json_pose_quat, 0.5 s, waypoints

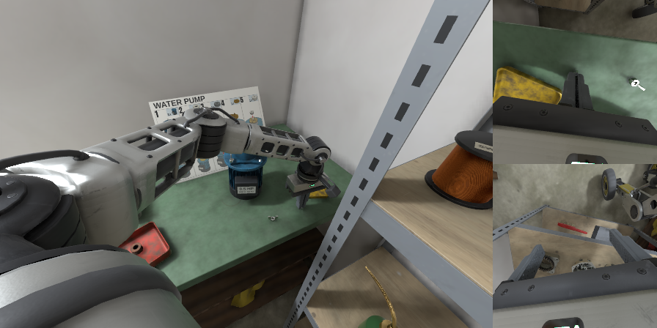R 13 -457 46, 0 0 -100, 0 100 0, 110. L 537 175 22, 0 0 -100, -85 53 0, 2. Base. Head 39 39. Camera 107 54 520, 60 49 -63, 63 -78 0
{"right": {"position": [0.013, -0.457, 0.046], "rotation": [0.000, 0.000, 1.000, 0.000], "gripper": 0.110}, "left": {"position": [0.537, 0.175, 0.022], "rotation": [0.001, 0.483, -0.876, 0.001], "gripper": 0.002}, "base": [0.000, 0.000, 0.000], "head": [0.681, 0.679]}

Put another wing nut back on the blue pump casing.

{"left": {"position": [0.535, 0.194, 0.139], "rotation": [-0.001, 0.676, -0.737, -0.002], "gripper": 0.000}}
